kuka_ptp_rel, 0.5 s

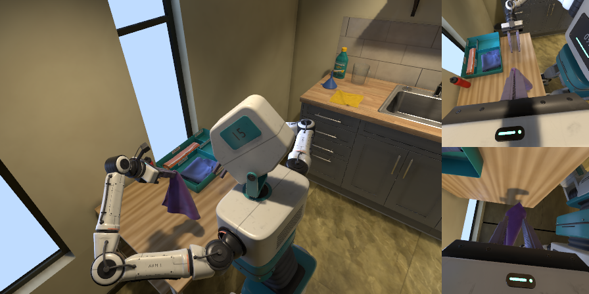R joints 95 74 -100 110 -31 56 102, 407 -150 206, -1 88 -47, -100 0 0, 39. L joints 108 54 -71 99 134 -83 -32, 411 109 398, 1 -71 -70, -100 -1 0, 3. Torso joints 329. Base. Camera -289 524 1132, 55 -56 -62, -75 -66 -7

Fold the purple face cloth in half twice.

L: GRIP(0.0)
